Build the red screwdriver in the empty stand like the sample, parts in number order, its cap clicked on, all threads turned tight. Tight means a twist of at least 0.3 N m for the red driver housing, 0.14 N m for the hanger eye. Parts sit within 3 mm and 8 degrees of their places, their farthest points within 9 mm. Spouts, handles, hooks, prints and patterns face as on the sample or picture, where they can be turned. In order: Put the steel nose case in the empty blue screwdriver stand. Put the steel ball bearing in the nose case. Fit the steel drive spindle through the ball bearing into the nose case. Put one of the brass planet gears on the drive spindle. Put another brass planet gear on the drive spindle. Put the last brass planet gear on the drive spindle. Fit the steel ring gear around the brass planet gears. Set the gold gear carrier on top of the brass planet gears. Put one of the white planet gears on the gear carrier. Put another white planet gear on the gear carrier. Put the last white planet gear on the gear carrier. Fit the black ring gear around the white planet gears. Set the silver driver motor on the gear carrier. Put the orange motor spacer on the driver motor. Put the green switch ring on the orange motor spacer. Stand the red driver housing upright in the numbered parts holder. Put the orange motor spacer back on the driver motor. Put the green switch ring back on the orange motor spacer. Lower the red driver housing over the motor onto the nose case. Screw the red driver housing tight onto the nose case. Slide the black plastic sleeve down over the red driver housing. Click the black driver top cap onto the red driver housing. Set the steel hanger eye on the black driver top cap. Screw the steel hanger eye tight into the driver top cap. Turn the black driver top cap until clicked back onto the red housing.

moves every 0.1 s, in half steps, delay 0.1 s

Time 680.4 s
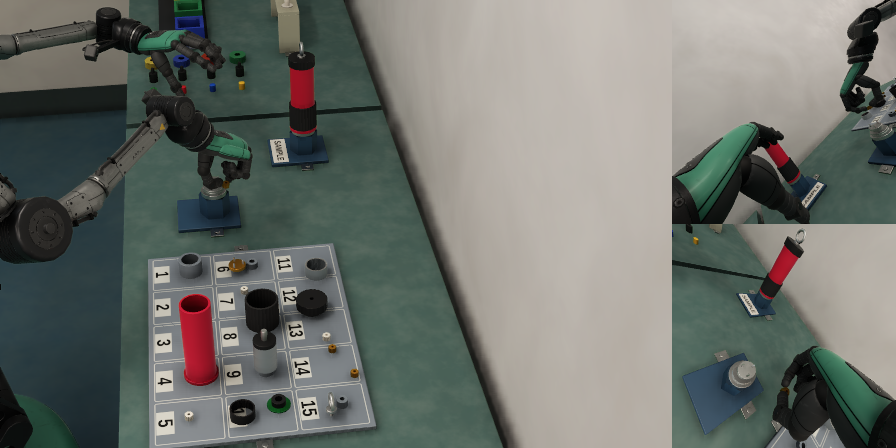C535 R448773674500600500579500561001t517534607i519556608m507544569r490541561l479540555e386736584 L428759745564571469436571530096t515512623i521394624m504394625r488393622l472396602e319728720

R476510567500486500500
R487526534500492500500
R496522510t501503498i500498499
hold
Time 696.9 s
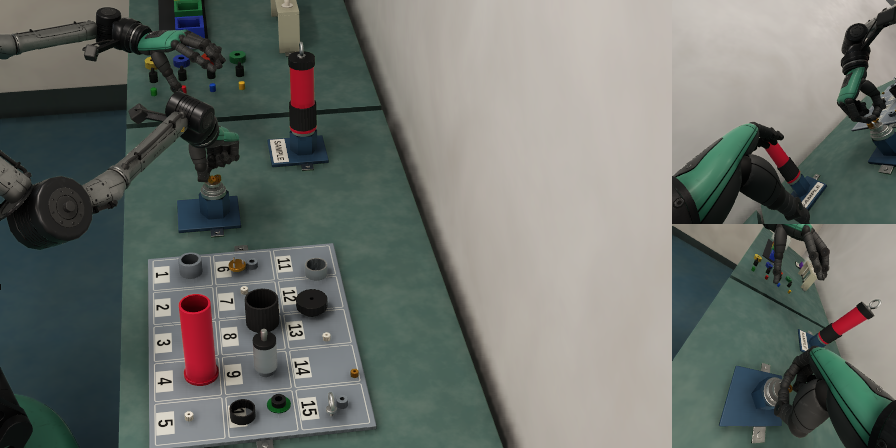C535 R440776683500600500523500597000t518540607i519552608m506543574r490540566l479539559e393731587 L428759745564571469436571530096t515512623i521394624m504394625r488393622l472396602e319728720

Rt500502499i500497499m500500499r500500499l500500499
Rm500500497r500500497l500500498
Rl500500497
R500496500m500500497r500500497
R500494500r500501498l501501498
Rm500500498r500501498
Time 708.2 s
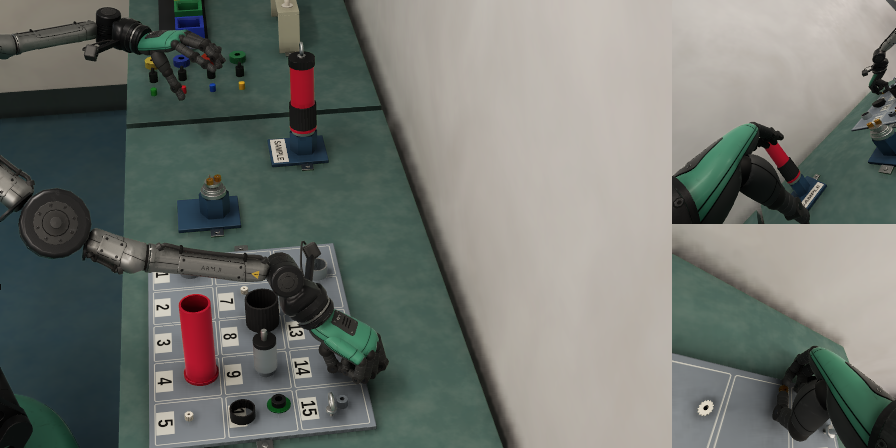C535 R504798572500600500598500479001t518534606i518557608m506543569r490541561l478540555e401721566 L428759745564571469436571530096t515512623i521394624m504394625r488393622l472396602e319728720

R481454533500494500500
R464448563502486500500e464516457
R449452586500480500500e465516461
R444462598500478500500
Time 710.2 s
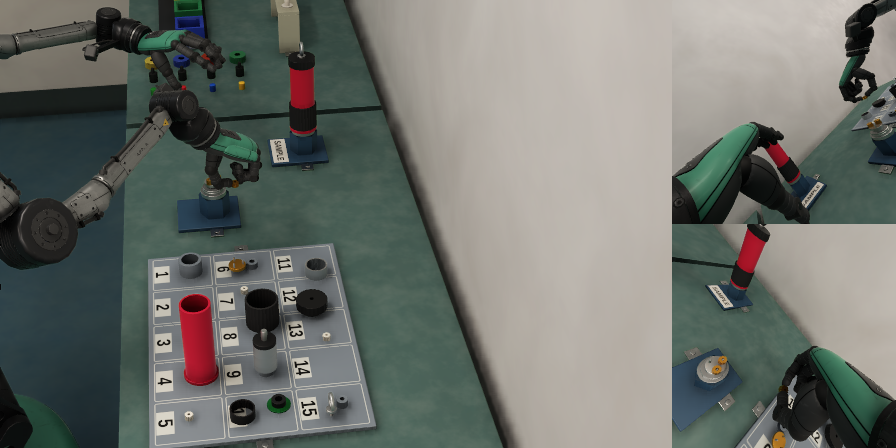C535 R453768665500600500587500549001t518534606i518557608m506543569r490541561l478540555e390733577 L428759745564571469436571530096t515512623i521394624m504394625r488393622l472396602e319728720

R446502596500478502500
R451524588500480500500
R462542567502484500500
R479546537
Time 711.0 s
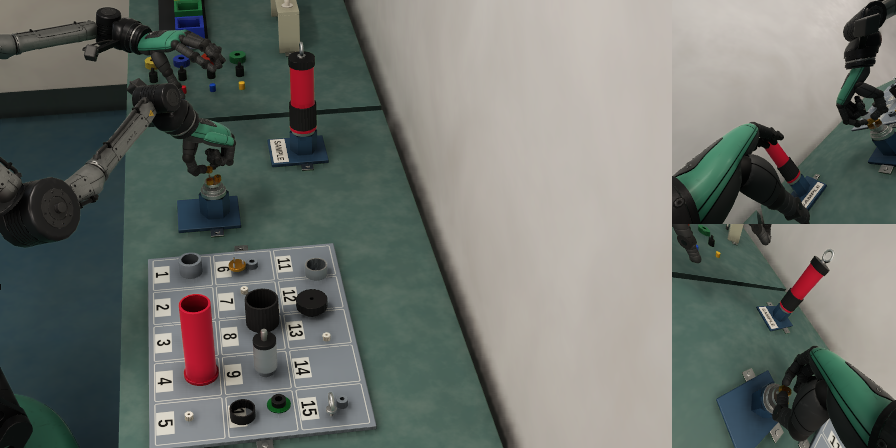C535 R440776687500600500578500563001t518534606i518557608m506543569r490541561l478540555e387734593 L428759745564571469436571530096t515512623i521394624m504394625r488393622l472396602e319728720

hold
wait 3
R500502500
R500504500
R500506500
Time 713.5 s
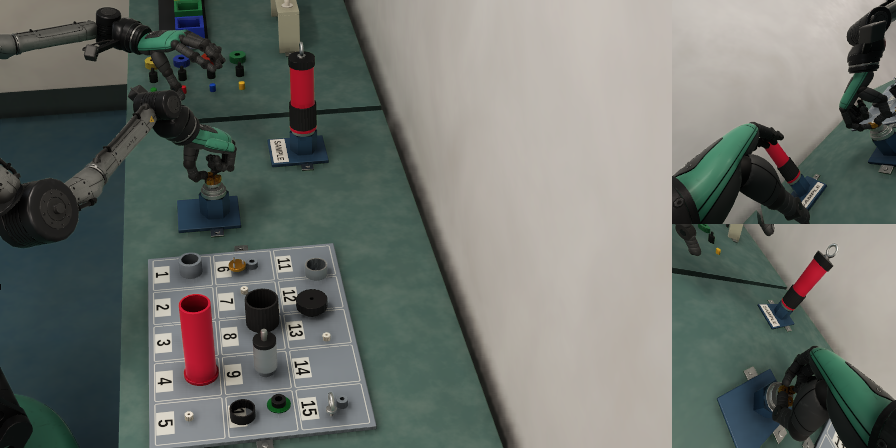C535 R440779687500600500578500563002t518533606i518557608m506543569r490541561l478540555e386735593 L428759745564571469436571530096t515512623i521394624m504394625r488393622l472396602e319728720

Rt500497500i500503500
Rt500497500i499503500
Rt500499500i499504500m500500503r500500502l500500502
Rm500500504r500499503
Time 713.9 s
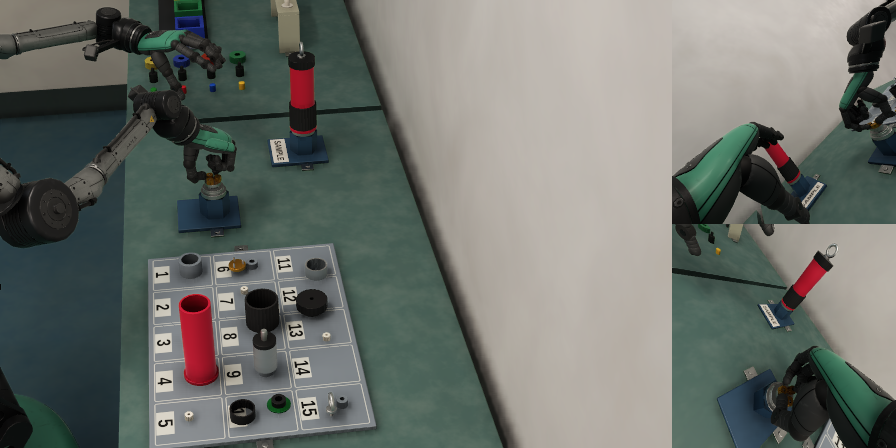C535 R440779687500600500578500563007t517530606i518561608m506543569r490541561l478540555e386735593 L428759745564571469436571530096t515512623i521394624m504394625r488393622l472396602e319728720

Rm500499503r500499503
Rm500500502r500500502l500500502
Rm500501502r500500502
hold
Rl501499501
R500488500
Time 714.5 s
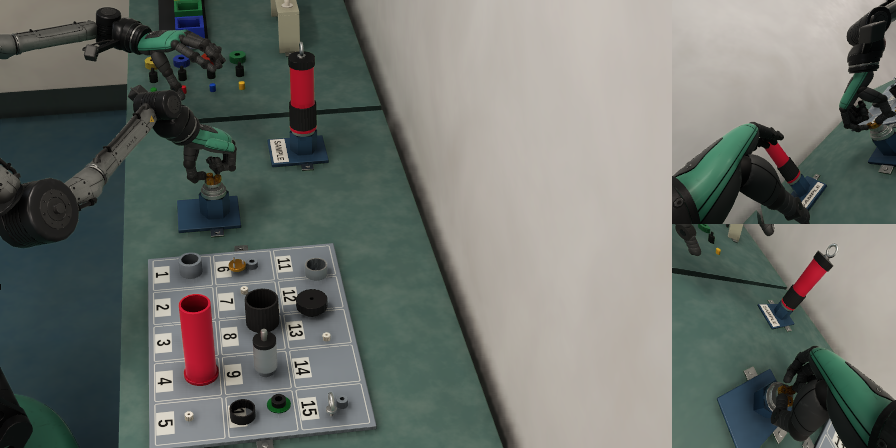C535 R440779687500600500578500563008t518530606i518563608m506544574r490540566l478540559e386735593 L428759745564571469436571530096t515512623i521394624m504394625r488393622l472396602e319728720

R500468500
R500454500
R500452500
R500464498
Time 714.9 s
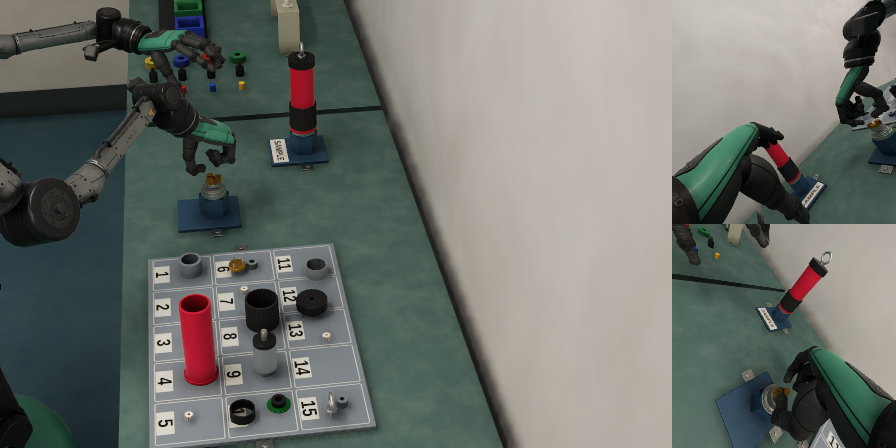C535 R440774687500600501578500563008t518530606i518563608m506544574r490540566l479539559e387734593 L428759745564570469436571530096t515512623i521394624m504394625r488393622l472396602e319728720

hold
hold
R500500500
hold
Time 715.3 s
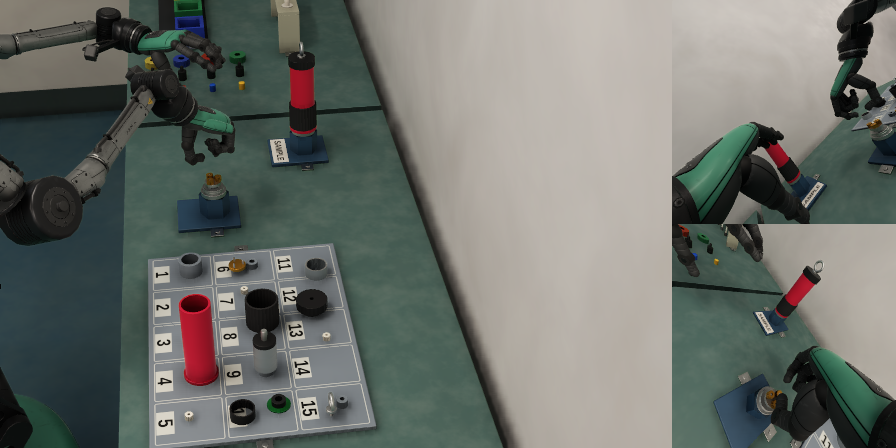C535 R440770687500600500578500563008t518530606i518563608m506544574r490540566l479539559e388734593 L428759745564571469436571530096t515512623i521394624m504394625r488393622l472396602e319728720

Rt500499501i500501502m500500501
Rt501493509i499510511m499500512
Rt501478517i501524517m498510532
Rt498466515i504535512m498539546
Rt500468507i505527504m501559536
Rt498480500i505513500m502544516
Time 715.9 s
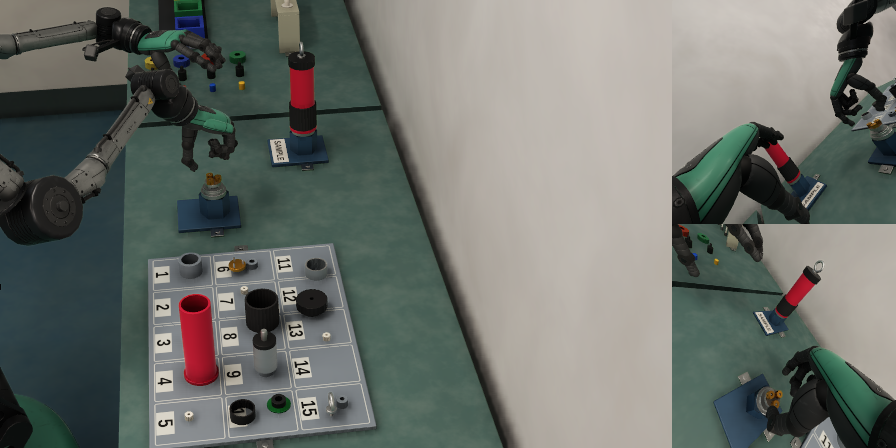C535 R440770687500600500578500563050t518508623i518590626m504556610r490540566l479539559e388734593 L428759745564570469436571530096t515512623i521394624m504394625r488393622l472396602e319728720

Rt498491498i503506498m502526501
Ri502503499
hold
R502496498t500508501i501498500m500496500
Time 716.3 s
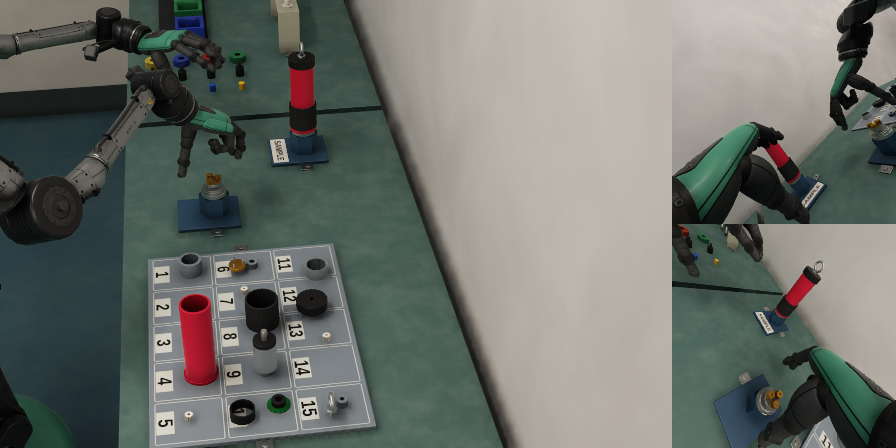C535 R440770687500600500578500563096t515488623i523603625m506605625r490540566l479539559e388734593 L428759745564570469436571530096t515512623i521394624m504394625r488393622l472396602e319728720

R510484490t500514501i500492500m500489500
R523472477t500516501i500490500m500487500e517490483
R544478454498502500500t499513500i500492499m500488500e523488469
R566490434498504500500t500513500i500491499m500488500e522488459
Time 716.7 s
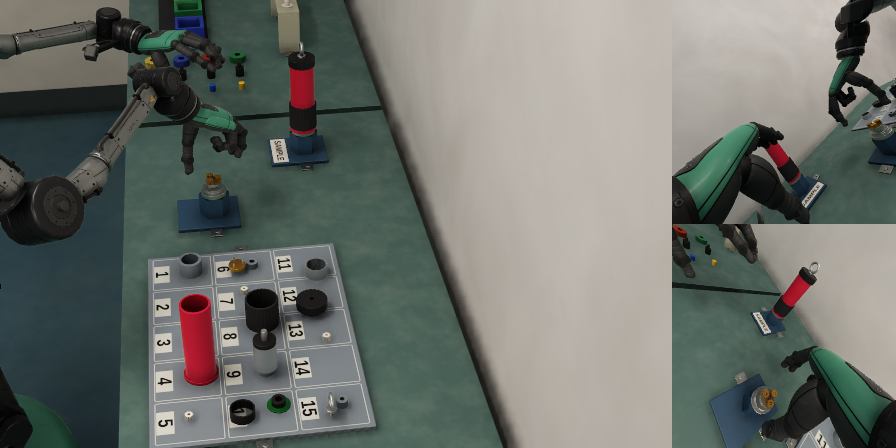C535 R442767684500600500578500563079t515501624i523594626m506595625r490540566l479539559e390733591 L428759745564570469436571530096t515512623i521394624m504394625r488393622l472396602e319728720

R577504423500506500500t500506500i500489500m500488500e518490453
R577512421500506500500t500506500i500488500m500490500
R577518421500506500500t500504500i500495500m500495500
R577520423i500496500m500497500
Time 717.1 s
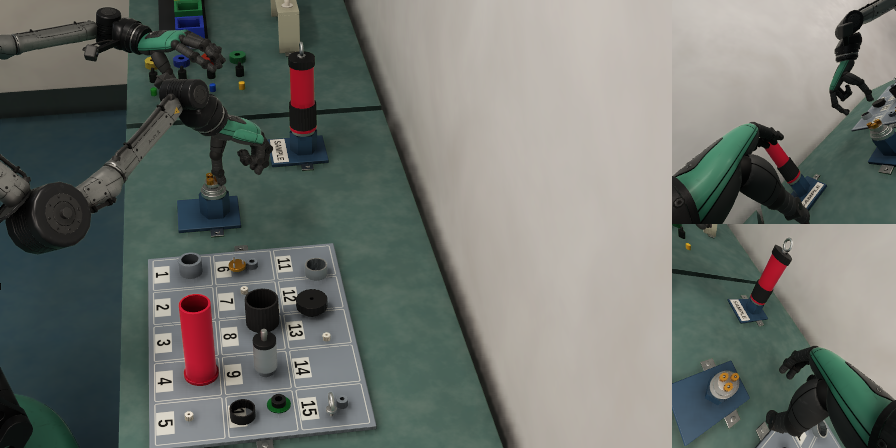C535 R457767670500600500580500560054t515512624i524581625m506580625r490540566l479539559e394731583 L428759745564571469436571530096t515512623i521394624m504394625r488393622l472396602e319728720

R577522423500506498500t500502500m500498500
R575522423500506498500t500503500i500497500m500497500r500500497l500500498
R573526423500506500500t500501500i500499500m500499500r499500500l500499500
R573530425500504500500m500501500r500500501l500500501
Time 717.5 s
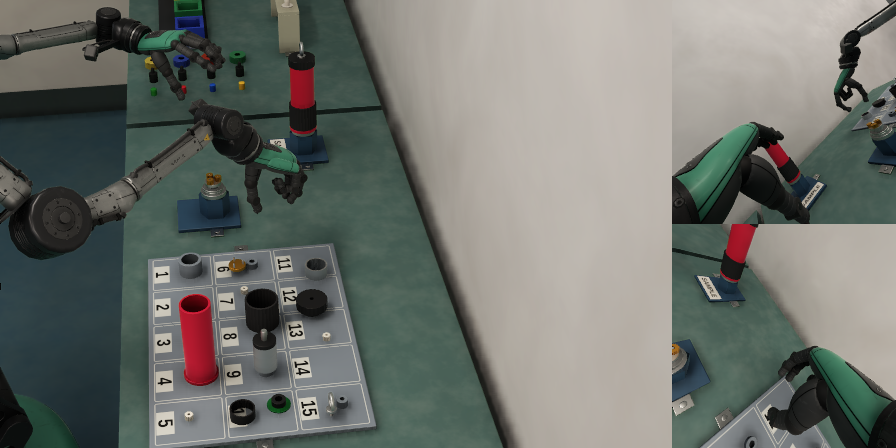C535 R472771654500600500582500557046t515516624i524577625m506577625r490540565l479539559e396728576 L428759745564571469436571530096t515512623i521394624m504394625r488393622l472396602e319728720

R567538429500504500500t500499500i500501500
R558544440500504498500
R537546461
R517538481
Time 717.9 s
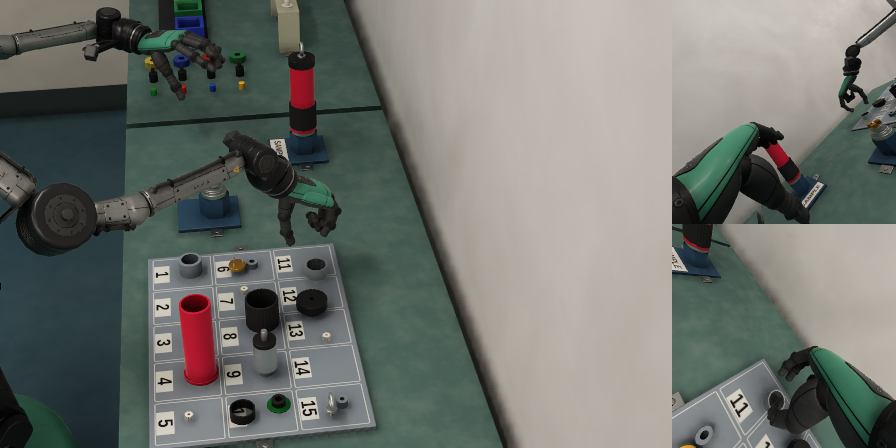C535 R486779640500600500584500555047t515516624i524578625m506578625r490540566l479539560e399725575 L428759745564571469436571530096t515512623i521394624m504394625r488393622l472396602e319728720

R504522496
R500506500500502500500
hold
R500498500500500500500
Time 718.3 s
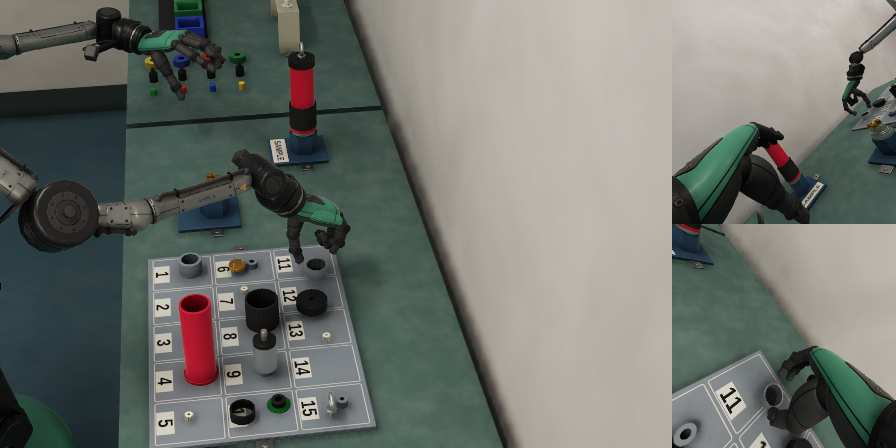C535 R489784637500600500584500554047t515516624i524578625m506578625r490540566l479539560e399725576 L428759745564571469436571530096t515512623i521394624m504394625r488393622l472396602e319728720

hold
hold
hold
R498500500
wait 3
R502514502
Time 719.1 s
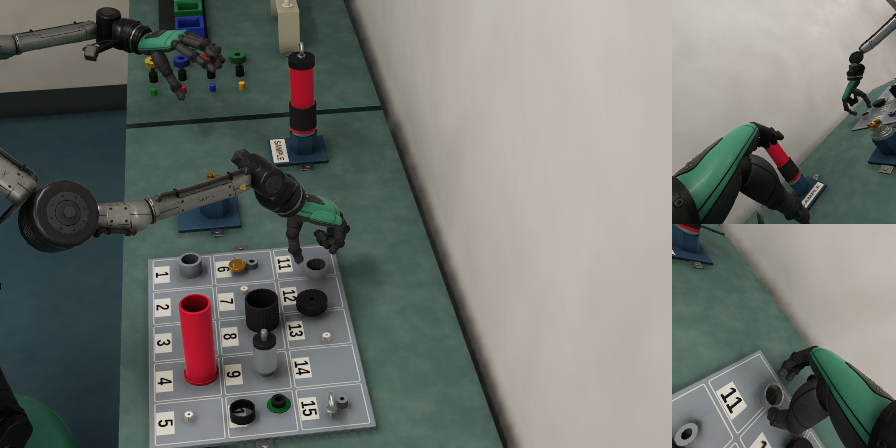C535 R488784638500600500584500554047t515516624i524578625m506578625r490540566l479539560e399725576 L428759745564570469436571530096t515512623i521394624m504394625r488393622l472396602e319728720

R502526502
R502532502
R502526500
R500516500
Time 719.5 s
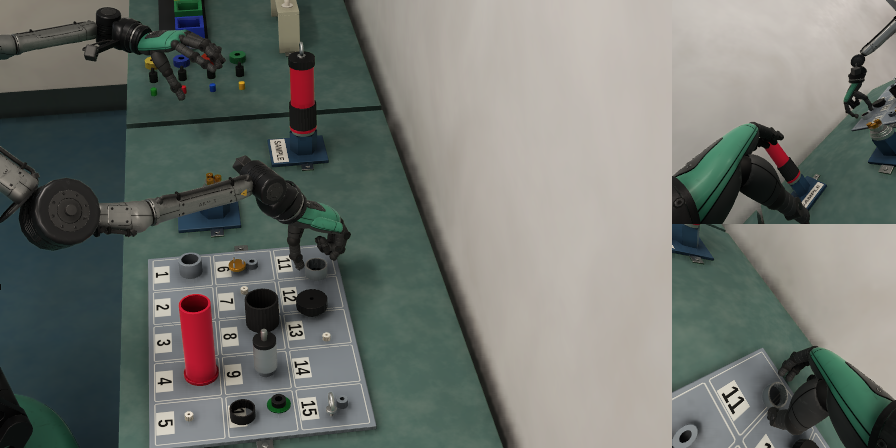C535 R489789638500600500584500554047t515516624i524578625m506578625r490540566l479539560e399725578 L428759745564571469436571530096t515512623i521394624m504394625r488393622l472396602e319728720

hold
hold
hold
R500500500t500503500i500497500m500497500
Rt500505500i500495500m500495500
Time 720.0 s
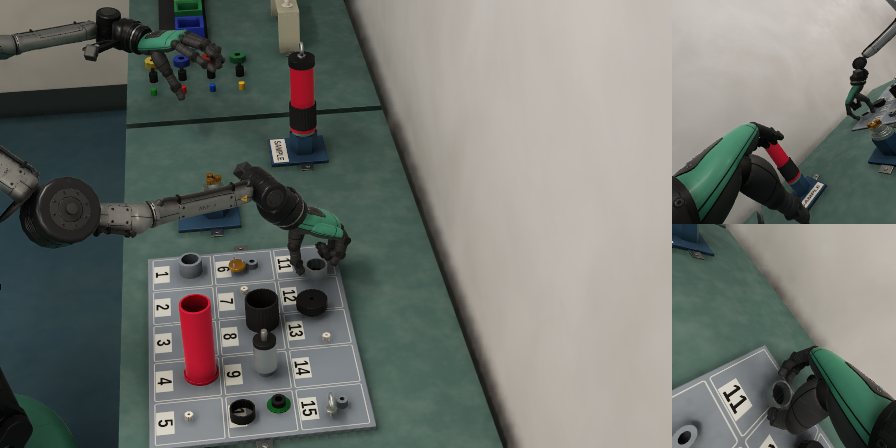C535 R489791638500600500584500554047t515516624i524578625m506578625r490540566l479539560e399725579 L428759745564571469436571530096t515512623i521394624m504394625r488393622l472396602e319728720

Ri500495500m500495500
Rt500504500i500495500m500495500
Rt500504500i500495500m500495500
Rt500504500i500495500m500495500
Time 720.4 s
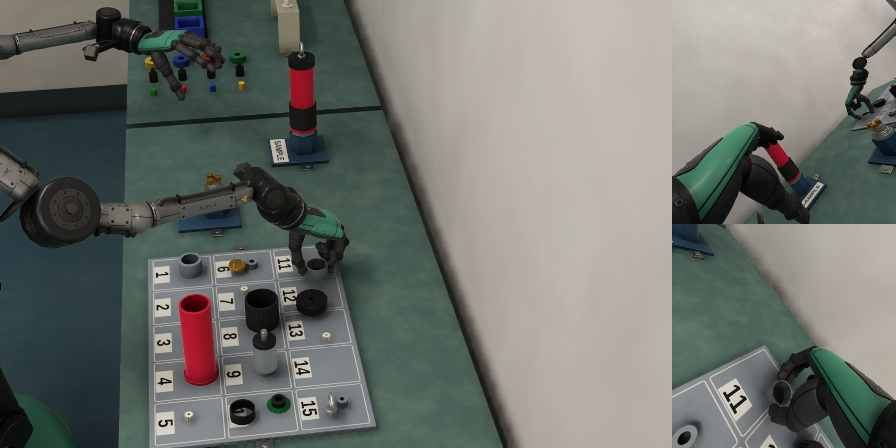C535 R489791638500600500584500554036t515521624i524571625m506571625r490540566l479539560e399725579 L428759745564571469436571530096t515512623i521394624m504394625r488393622l472396602e319728720

Rt500499500i500495500m500501500
Ri500495500m500501500
Rt500505499i500499499m500497499
Rt501512498i500498499m500494499r500500497l500500497
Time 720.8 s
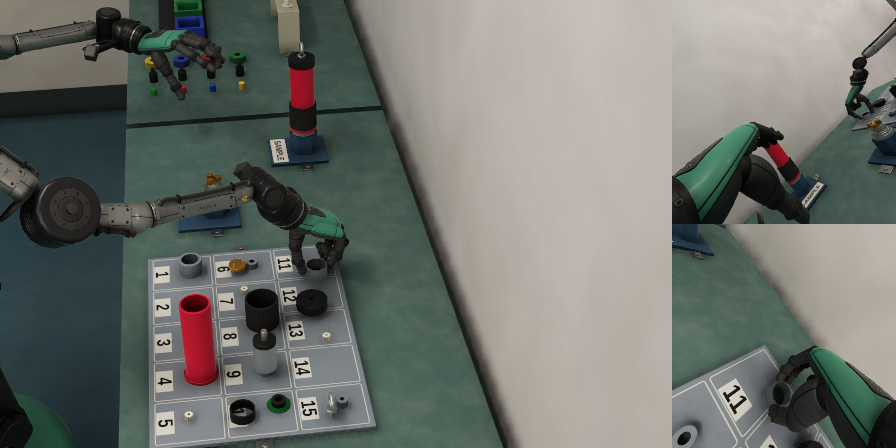C535 R489791638500600500584500554034t515519625i524567626m506571626r490540566l479539560e399725579 L428759745564571469436571530096t515512623i521394624m504394625r488393622l472396602e319728720

Rt501509499i500500499m500496499l501500497
Ri499498499r500500497
Rt500508499i499496500m500496499r500500497l501501498
Ri499496499l500500498
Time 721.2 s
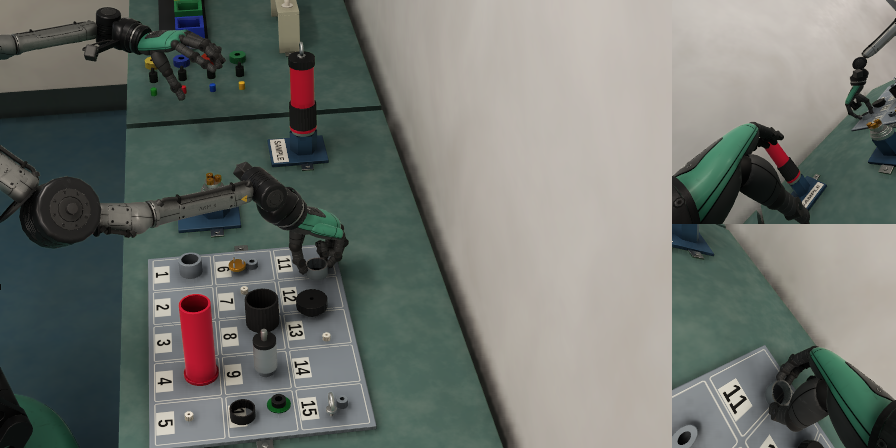C535 R489791638500600500584500554032t516522624i524568625m506570625r490540563l479539557e399725579 L428759745564571469436571530096t515512623i521394624m504394625r488393622l472396602e319728720

Rt500509498m500495498r500500497l500500498
R498496500r500500497l500500498
R494480506l500501498
R487460515r499501498l500501498
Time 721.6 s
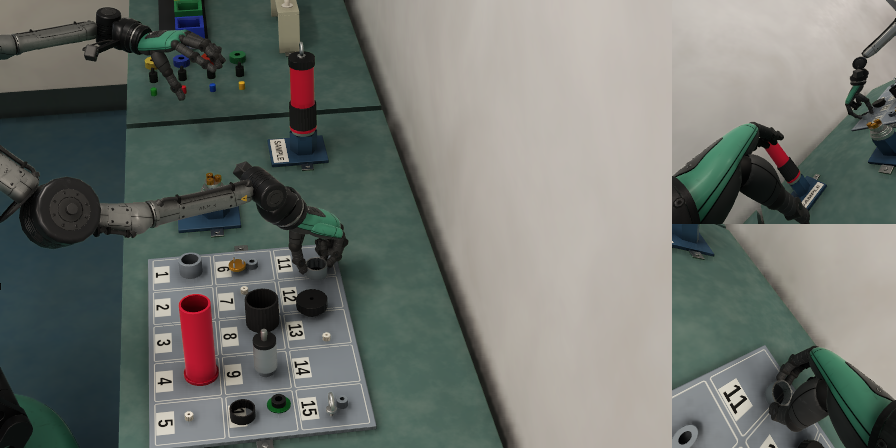C535 R489790638500600500584500554032t515522624i523568625m506570625r491540559l479540554e399725579 L428759745564571469436571530096t515512623i521394624m504394625r488393622l472396602e319728720

R467446533500496500500
R446442552500494500500
R430446567500492500500t500510498i500495499r500501498l500501499
R427452575500492500500t501512498m500494498
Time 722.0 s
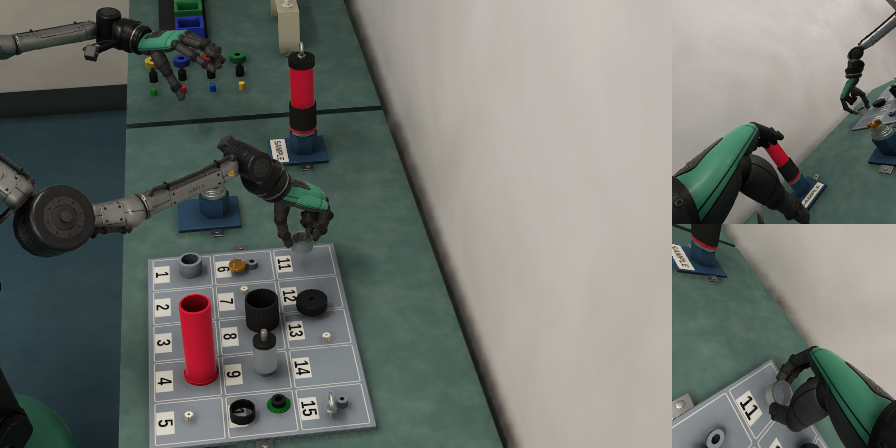C535 R481780646501600500583499556032t515522624i523568625m506570625r490541558l478541552e398727576 L428759745564571469436571530096t515512623i521394624m504394625r488393622l472396602e319728720

R425460577500492502500r500501499l500501499
R425464577500492502500i499495499r500502499e493508518
R423466577500490502500
R423466575500490500500
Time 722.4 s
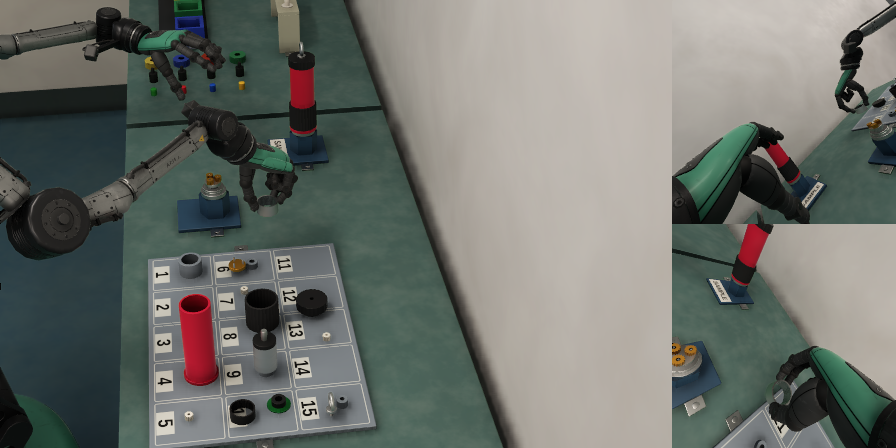C535 R465772661500600500579500561031t515522624i524568625m506570625r490543556l478542551e395729578 L428759745564570469436571530096t515512623i521394624m504394625r488393622l472396602e319728720

R421468577500492500500
R423472577500492500500
R425482575500492500500
R431496569500492502500
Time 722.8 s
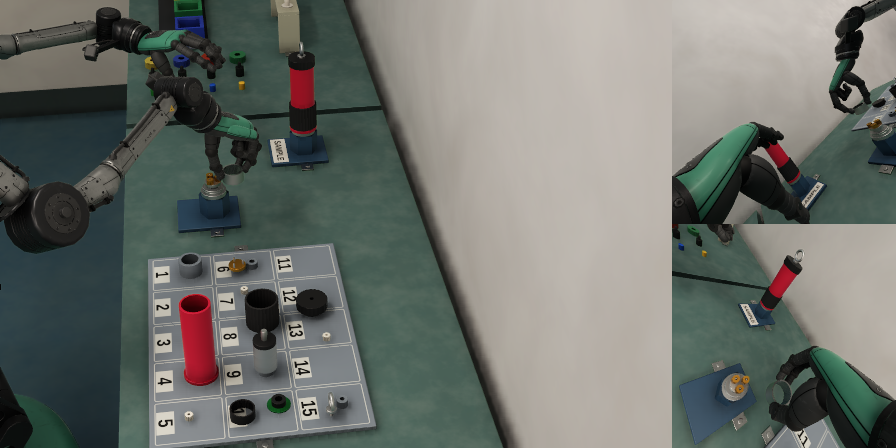C535 R450766677501600500576499566031t516522624i524568625m506570625r490543556l478542551e393731585 L428759745564571469436571530096t515512623i521394624m504394625r488393622l472396602e319728720

R452514548500494502500
R475526525
R492522506
R498510500
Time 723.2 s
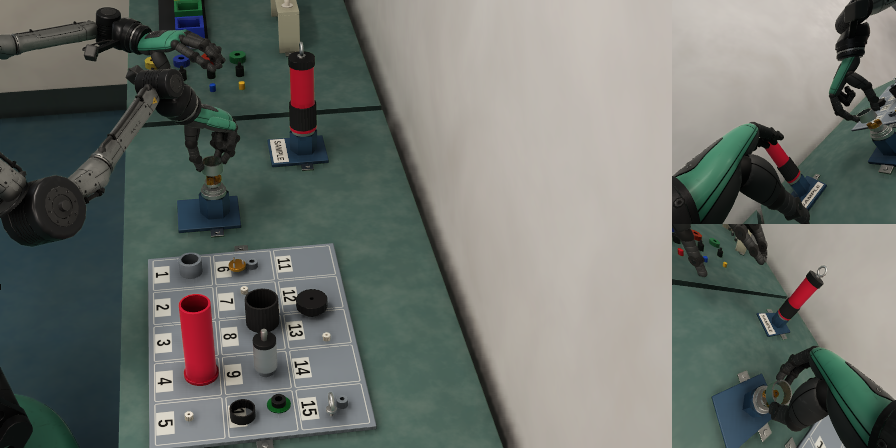C535 R441769686500600500573500568031t516522624i524568625m506570625r490543556l478542551e390733591 L428759745564570469436571530096t515512623i521394624m504394625r488393622l472396602e319728720

hold
hold
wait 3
R500502498
R500504498
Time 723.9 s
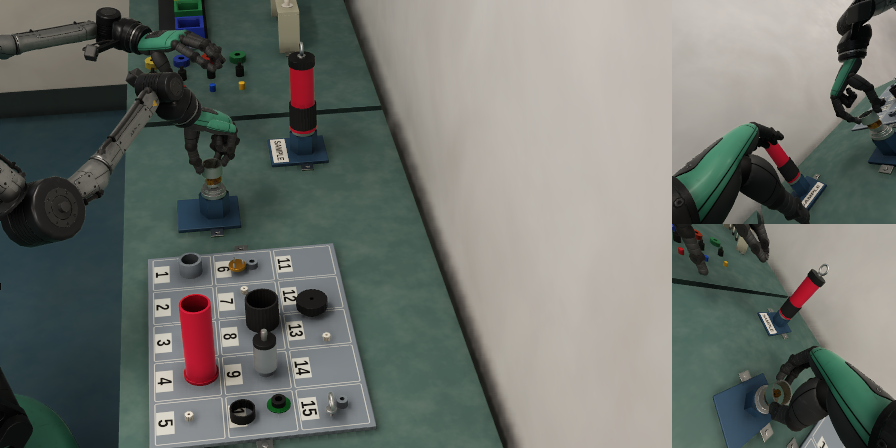C535 R441770686500600500573500568031t516522624i524568625m506570625r490543556l478542551e389733591 L428759745564571469436571530096t515512623i521394624m504394625r488393622l472396602e319728720

R500508498
R500508500
R500506500
R500504500
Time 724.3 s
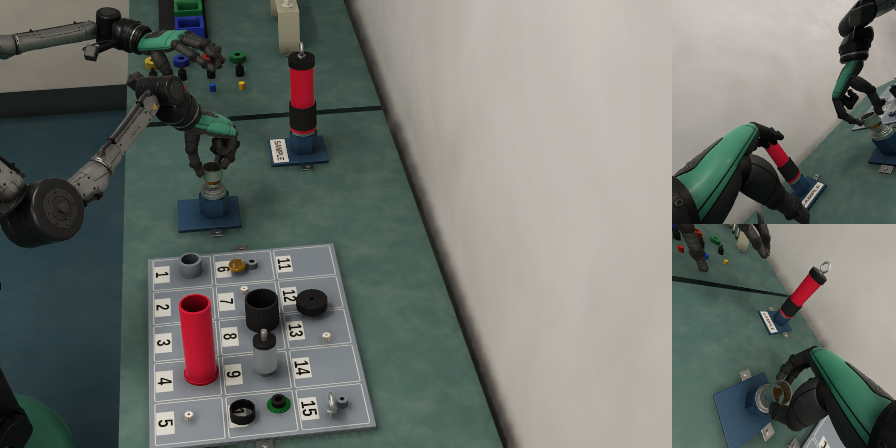C535 R441771685500600500573500568031t516522624i524568625m506570625r490543556l478542551e389734591 L428759745564571469436571530096t515512623i521394624m504394625r488393622l472396602e319728720

R500504500
hold
hold
hold
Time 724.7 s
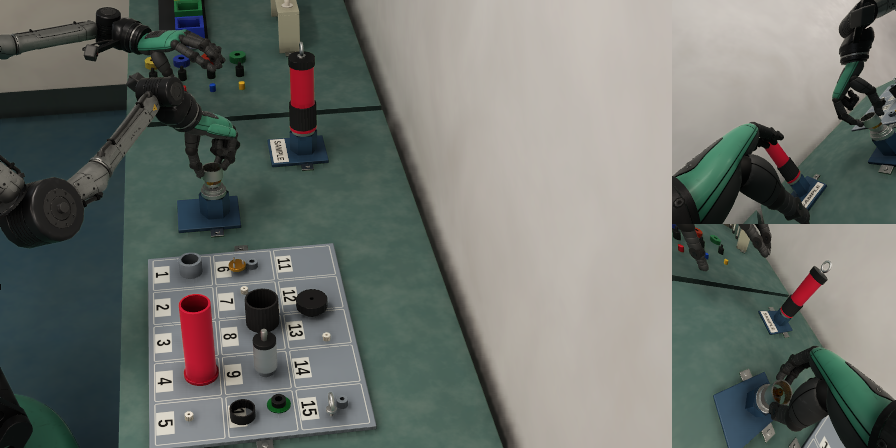C535 R441772686500600500573500568031t516522624i524568625m506570625r490543556l478542551e389734591 L428759745564570469436571530096t515512623i521394624m504394625r488393622l472396602e319728720

hold
hold
hold
R500500498500504498500
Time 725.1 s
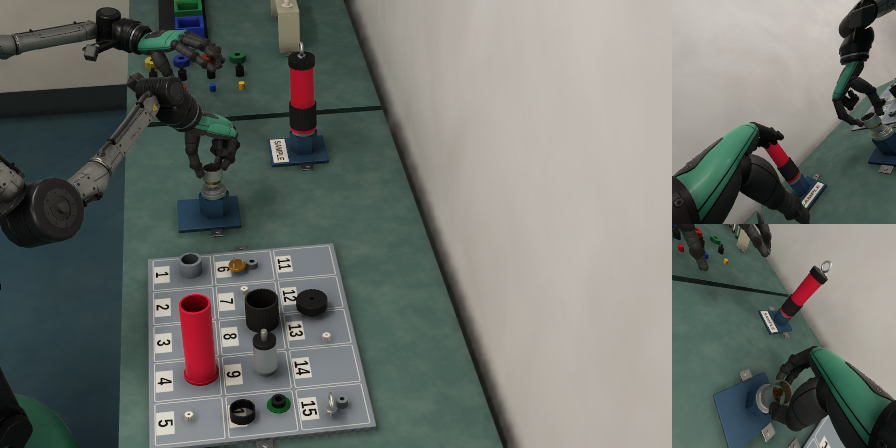C535 R441772685500600500573500568031t516522624i524568625m506570625r490543556l478542551e389734591 L428759745564570469436571530096t515512623i521394624m504394625r488393622l472396602e319728720

R500498498500508498500
R500496500500508500500
R502496502500508500500
R502498502500510500500
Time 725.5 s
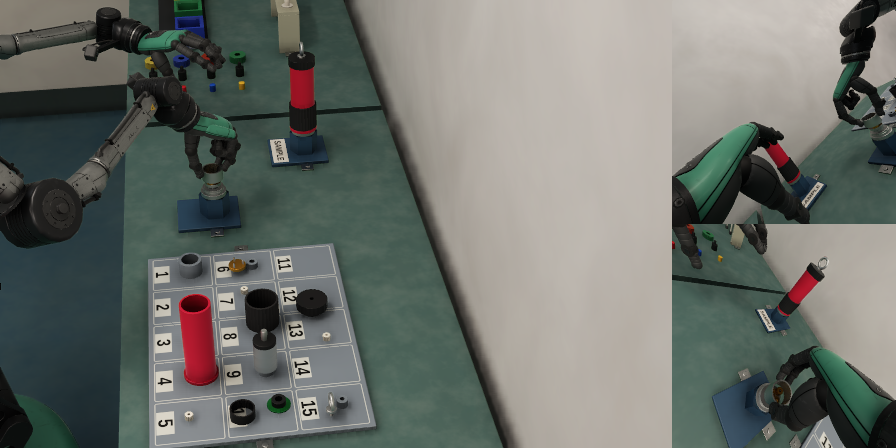C535 R441772685500600500576500565031t516522624i524568625m506570625r490543556l478542551e388734591 L428759745564570469436571530096t515512623i521394624m504394625r488393622l472396602e319728720

R498500502500510500500
R496500502500510500500
R496498500500510500500
R496498498500510500500
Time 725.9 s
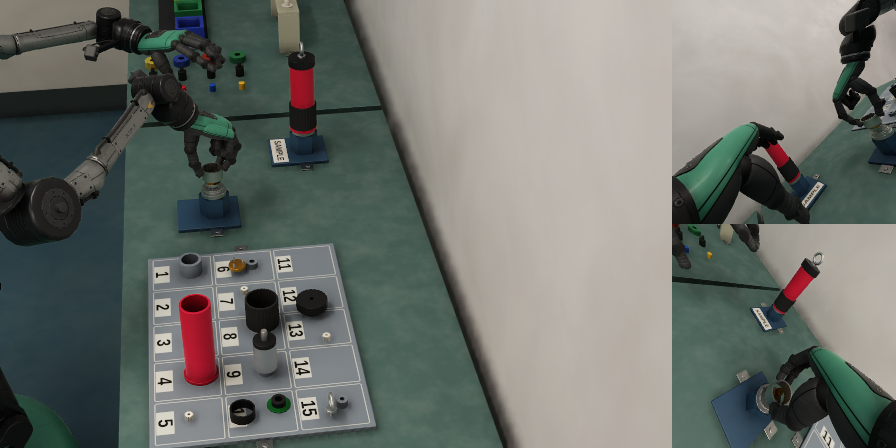C535 R441772686500600500581500559031t516522624i524568625m506570625r490543556l478542551e387734593 L428759745564571469436571530096t515512623i521394624m504394625r488393622l472396602e319728720

R498498498500510500500
hold
R502498500
hold
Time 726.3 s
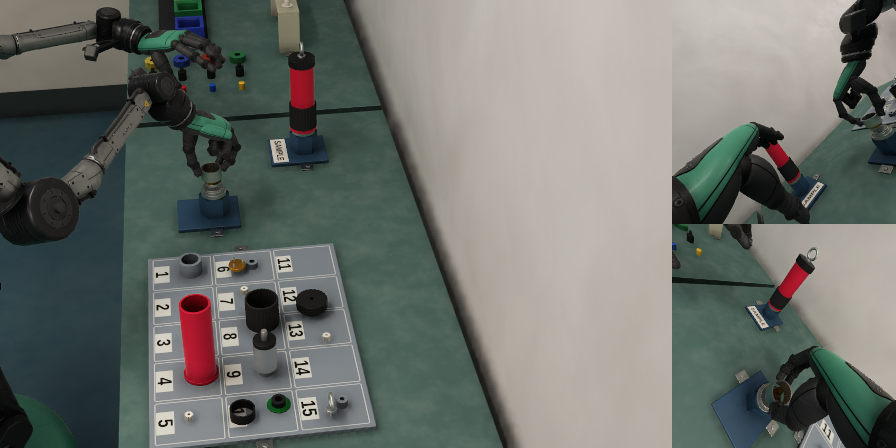C535 R441772685500600500584500554031t516522624i524568625m506570625r490543556l478542551e386735594 L428759745564571469436571530096t515512623i521394624m504394625r488393622l472396602e319728720

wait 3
R500500500
hold
Rt499512497
hold
hold
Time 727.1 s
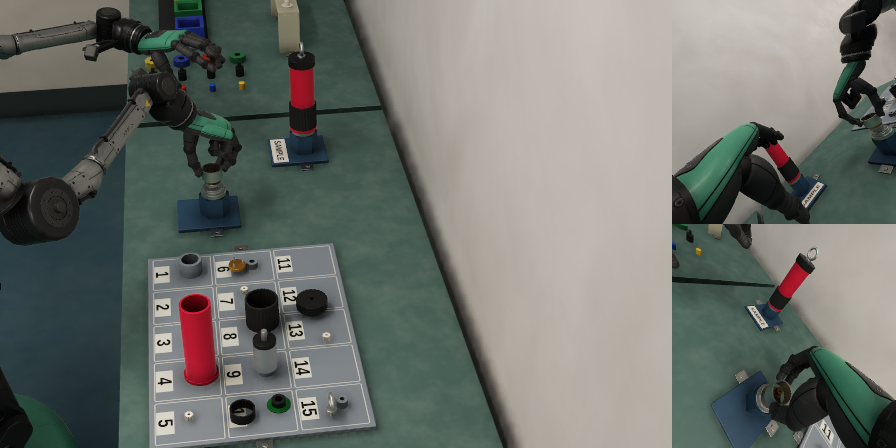C535 R441772685500600500584500554031t515522624i524568625m506570625r490543556l478542551e387735594 L428759745564571469436571530096t515512623i521394624m504394625r488393622l472396602e319728720

R500510500
R500522500
R500524500
R500514500t502511498
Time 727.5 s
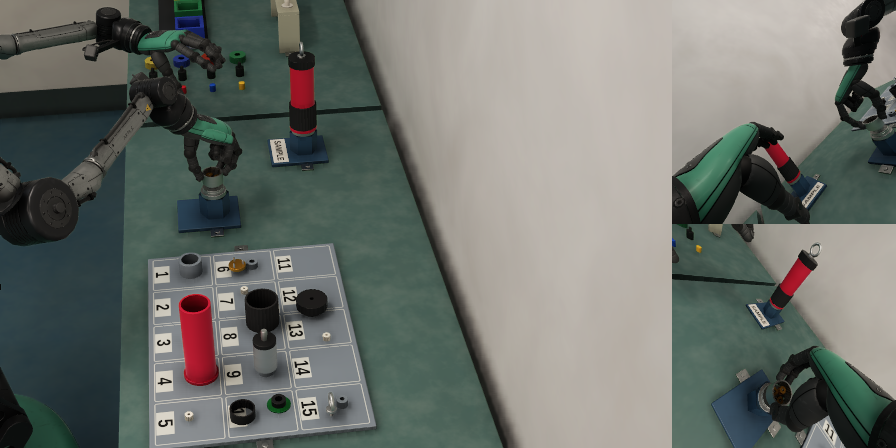C535 R441775686500600500584500554031t514523624i524568625m506570625r490543556l478542551e386735594 L428759745564571469436571530096t515512623i521394624m504394625r488393622l472396602e319728720

R500506500
hold
R500500498
hold
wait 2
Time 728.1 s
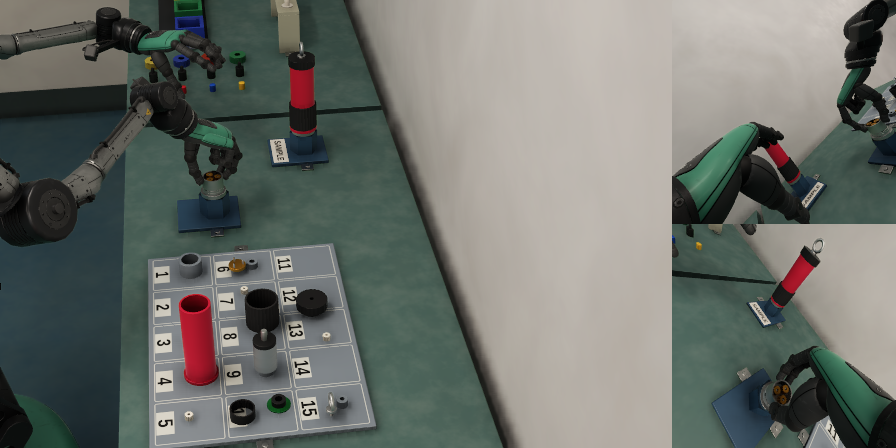C535 R441776685500600500584500554031t515522624i524568625m506570625r490543556l478542551e386735594 L428759745564571469436571530096t515512623i521394624m504394625r488393622l472396602e319728720

Rt500506499i500498499m500497499
Rt499500500i500499500m500499500
Rt500499500i500501500m500501500
Rt500499500i500502500m500502500
Rt500498500i500503500m500503500
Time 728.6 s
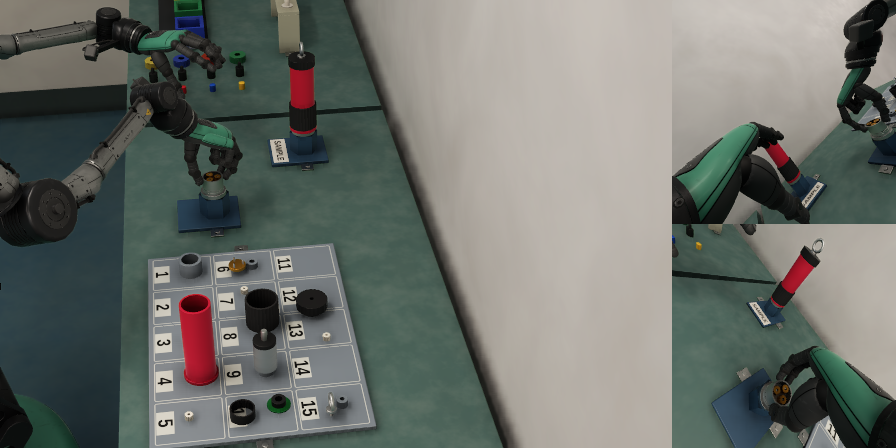C535 R441776685500600500584500554034t515521624i524568625m506570625r490543556l478542551e386735594 L428759745564571469436571530096t515512623i521394624m504394625r488393622l472396602e319728720

Rt500498500i500503500m500503500
Rt500496500i500506500m500505500r500498504l501498502
Ri500506500r500499503l500499503
Rr500498506l500498506
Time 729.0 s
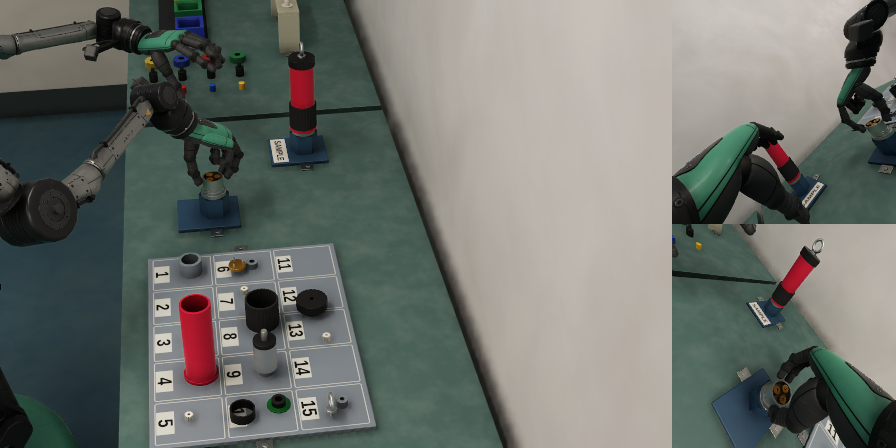C535 R441776685500600500584500554041t515518624i524573625m506575625r490543557l478541552e386735594 L428759745564570469436571530096t515512623i521394624m504394625r488393622l472396602e319728720

Rr500500504
Rr500500504l500500503
Rr500500502l501500502
Rr500500502
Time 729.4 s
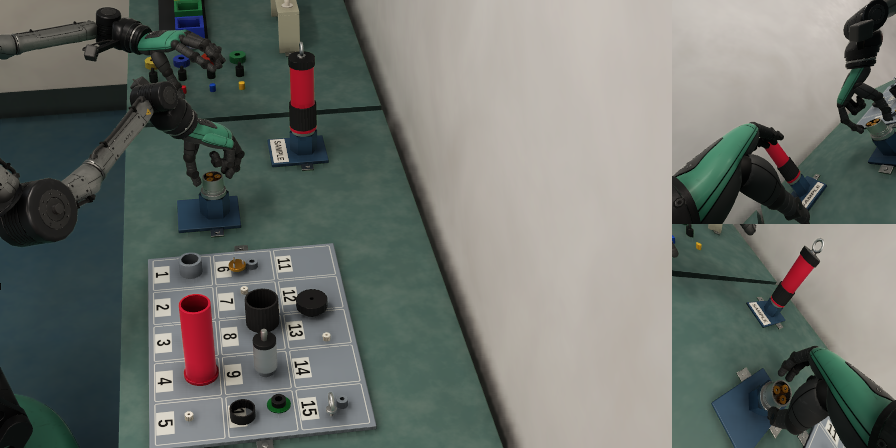C535 R441776685500600500584500554046t515516624i524577625m506577625r490541563l478540558e386735594 L428759745564570469436571530096t515512623i521394624m504394625r488393622l472396602e319728720

hold
Rr500499501l500500501
R500488500t500501500r500499502
R500470500t500506500i499498500m500498500r500499500
R504458488500492500500t500502500i500498500r500500501
R509458470500478500500t500502500i500499500
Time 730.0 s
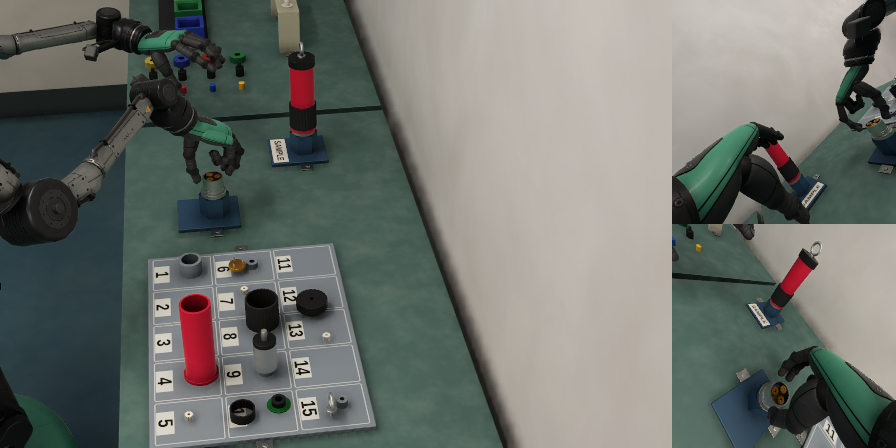C535 R441774685500600500584500554044t515518624i524577625m506577625r490540566l478539559e386735594 L428759745564570469436571530096t515512623i521394624m504394625r488393622l472396602e319728720

R514472453500468500500t500506499i500497500m500496499r500500499l501500499e526488441
R516488445500464500500t500501500i500500501m500499500r499500500l501500500
R516502443500462502500t500504500i500498500m500498500r500500499l500500499
R516508445500462502500t500497501i500499500m500500501r500500501l500500501
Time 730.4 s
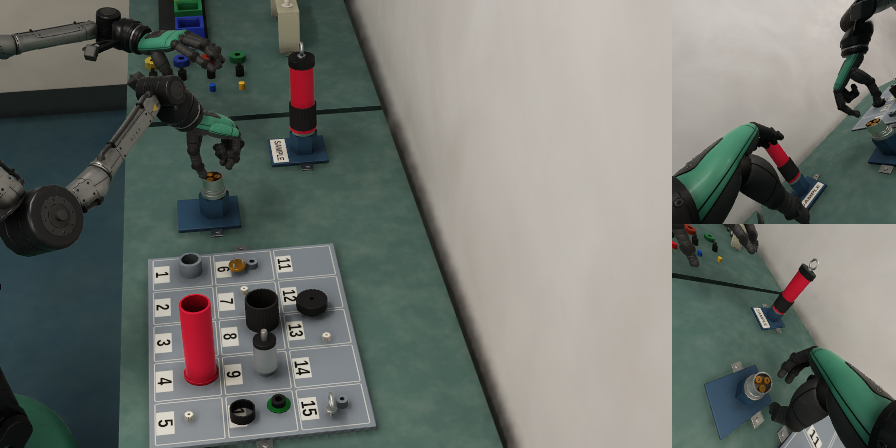C535 R443768677501600499572500570036t515522624i524574625m506573625r490540565l479539559e390733584 L428759745564570469436571530096t515512623i521394624m504394625r488393622l472396602e319728720

R516510445500462502500t500498500i500499500
R516512445500462500500m500501500
R516512445502462500500
R516512443502462502500
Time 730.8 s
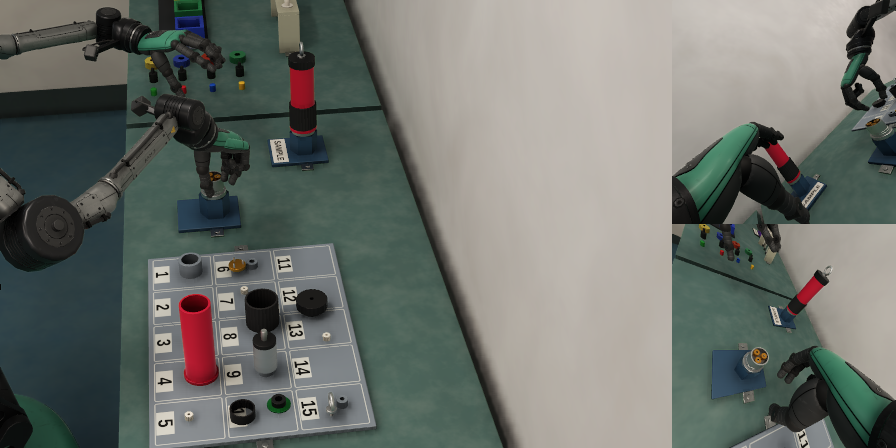C535 R447770666501600499550500586038t515520624i524573626m506573626r490540566l479539560e393730572 L428759745564570469436571530096t515512623i521394624m504394625r488393622l472396602e319728720

R516512443500462502500
R516512445500462502500
R516514445500464500500
R516516445500464500500
